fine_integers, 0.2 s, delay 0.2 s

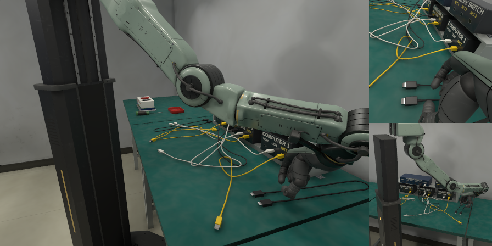R 587 39 862, -33 -9 -94, -18 98 -3, 15, tips 22 32 128, 23 81 131, 8 52 89, -13 48 80. Base. Camera 571 -521 1211, -43 85 -30, 90 44 -2
58716,3930,86184,2504,-27873,920,1534,2157,3208,12835,2283,8097,13075,823,5207,8922,-1340,4839,7956,0,0,0

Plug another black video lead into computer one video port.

58712,3925,84198,2503,-27881,921,1582,2164,3201,12836,2271,8090,13077,824,5207,8902,-1339,4855,7928,5,0,-1
